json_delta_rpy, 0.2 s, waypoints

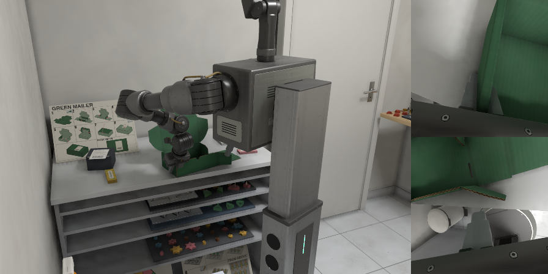R 347 -121 80, 25 22 -94, -14 -96 -26, 0. L 484 108 18, 53 -7 -85, -14 -99 0, 9. Base. Camera -751 969 728, 71 -61 -34, -66 -75 -1

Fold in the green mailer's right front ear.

{"right": {"position": {"x": 10.9, "y": -9.5, "z": -24.1}, "rotation": {"roll": 0.0, "pitch": 0.2, "yaw": 0.0}}, "left": {"position": {"x": 3.9, "y": -0.1, "z": -16.0}, "rotation": {"roll": 0.3, "pitch": -0.2, "yaw": 0.3}, "grip": 0.04}}
